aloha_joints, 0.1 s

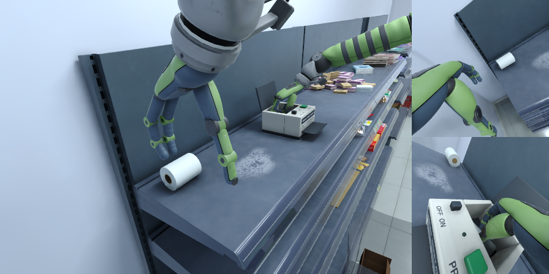R joints 9 27 9 87 16 38 -63, 717 -234 33, 9 9 -99, 70 70 12, 18, tips 16 17 147, 15 64 144, 6 36 76. L joints 8 -5 3 94 -16 52 -6, 549 399 221, 0 0 -100, -100 0 0, 108, tips 15 21 143, 23 -102 144, 6 -103 144. Torso joints 511. Camera 336 584 384, 65 -64 -41, -73 -67 -10
[0.136, -0.079, 0.054, 1.641, -0.279, 0.903, -0.106, 0.92, 0.015, 0.021, 0.143, 0.023, -0.102, 0.144, 0.006, -0.103, 0.144, 0.163, 0.471, 0.158, 1.515, 0.272, 0.658, -1.095, 0.15, 0.016, 0.017, 0.147, 0.015, 0.064, 0.144, 0.006, 0.036, 0.076, 0.511]

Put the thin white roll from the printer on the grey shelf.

[0.137, -0.079, 0.054, 1.641, -0.279, 0.903, -0.106, 0.92, 0.016, 0.021, 0.143, 0.023, -0.102, 0.144, 0.006, -0.103, 0.144, 0.162, 0.470, 0.158, 1.514, 0.271, 0.660, -1.094, 0.03, 0.016, 0.026, 0.148, 0.016, 0.053, 0.141, 0.006, 0.036, 0.072, 0.510]
